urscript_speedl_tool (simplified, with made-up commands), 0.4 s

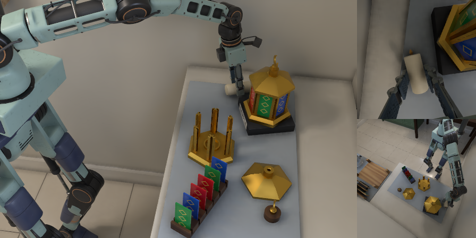R 206 1031 1192, 19 98 -4, 24 -8 -97, 38. Base. Camera 1073, 0 71 71, 100 0 0

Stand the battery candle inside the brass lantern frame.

speedl(in_tool([0.001, 0.001, -0.012, 0.00, 0.00, 0.00]), a=5)
rq_move(202)
set_base([0.000, 0.000, 0.000])
